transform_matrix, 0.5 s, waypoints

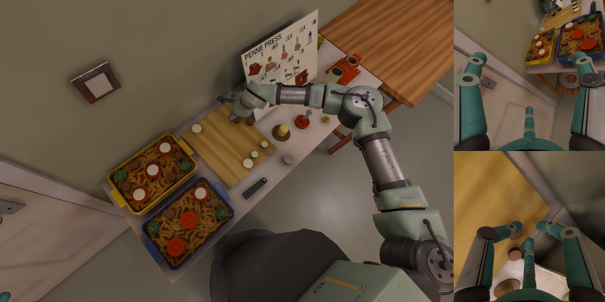R 672 -280 62, 38 -7 -92, 29 -94 19, 29, tips 0 -23 147, 19 11 147, -19 11 147. L 442 463 247, 57 -74 -34, -81 -58 -9, 142, tips 0 82 147, 71 -41 147, -71 -41 147. Base. Camera 331 97 840, 26 -28 -92, -61 -79 7
right matrix: 0.877 0.288 0.384 0.672 0.340 -0.938 -0.073 -0.280 0.339 0.194 -0.921 0.062; gripper: 0.029; thumb: 0.000 -0.023 0.147; index: 0.019 0.011 0.147; middle: -0.019 0.011 0.147
left matrix: 0.127 -0.808 0.575 0.442 -0.329 -0.581 -0.744 0.463 0.936 -0.094 -0.340 0.247; gripper: 0.142; thumb: 0.000 0.082 0.147; index: 0.071 -0.041 0.147; middle: -0.071 -0.041 0.147
base: 0.000 0.000 0.000

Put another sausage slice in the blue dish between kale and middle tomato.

right matrix: 0.884 0.360 0.298 0.662 0.405 -0.909 -0.104 -0.287 0.234 0.212 -0.949 0.080; gripper: 0.050; thumb: 0.000 -0.033 0.147; index: 0.028 0.016 0.147; middle: -0.028 0.016 0.147
left matrix: 0.127 -0.808 0.575 0.442 -0.329 -0.581 -0.744 0.462 0.936 -0.095 -0.340 0.247
